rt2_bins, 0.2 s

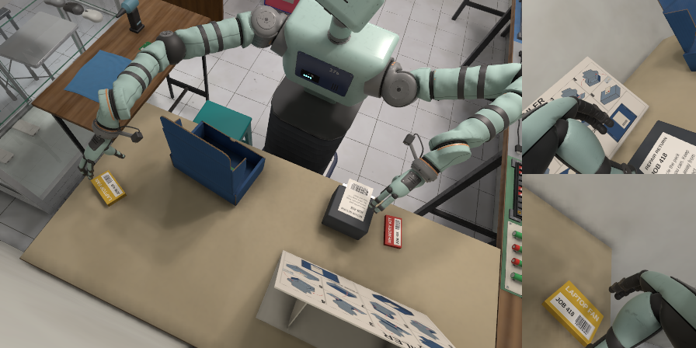R 715 -397 92, 0 1 -100, 94 -35 0, 81, tips 13 -10 103, 18 89 104, 3 90 105. L 463 301 170, 21 -22 -95, -93 25 -26, 53, tips 13 -7 104, 18 -72 106, 3 -72 105. Base. Camera 928 129 905, -45 -15 -88, -47 88 9

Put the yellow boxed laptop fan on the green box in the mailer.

0 150 129 114 128 129 126 0 128 128 128 128 128 128 128 128 128 128 128 128 128 128 128 89 128 128 128 128 128 128 128 128 128 128 128 128
